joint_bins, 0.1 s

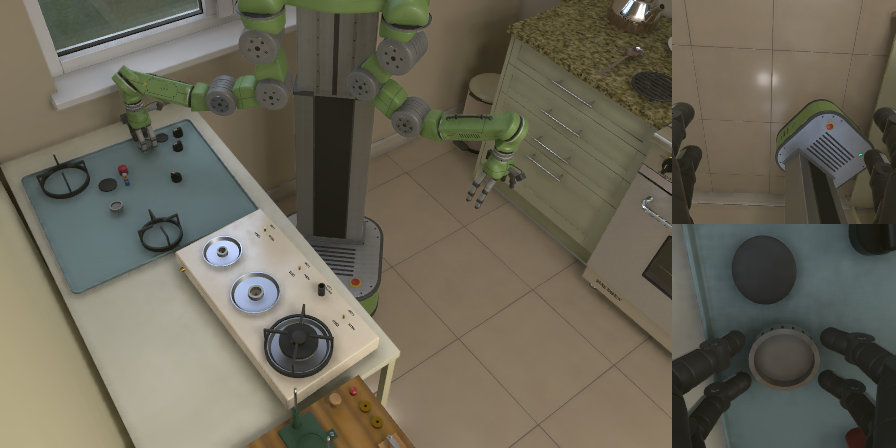R joints 93 -10 69 40 137 124 4, 56 -638 829, 0 0 -100, 77 64 0, 54, tips 18 -35 147, 18 35 147, -18 35 147, -18 -35 147. L joints 65 -35 86 63 62 -151 129, 227 515 911, 0 0 -100, 67 -75 0, 126, tips 18 74 147, 18 -74 147, -18 -74 147, -18 74 147. Torso joints 702. Base. Camera 1580 127 2235, -66 -4 -75, -10 99 3

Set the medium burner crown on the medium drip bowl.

128 128 128 128 128 128 128 109 128 128 128 128 128 128 128 128 128 128 128 128 128 128 128 128 128 128 128 255 128 128 128 128 128 128 128 128 128 128 128 128 128 128 128 128
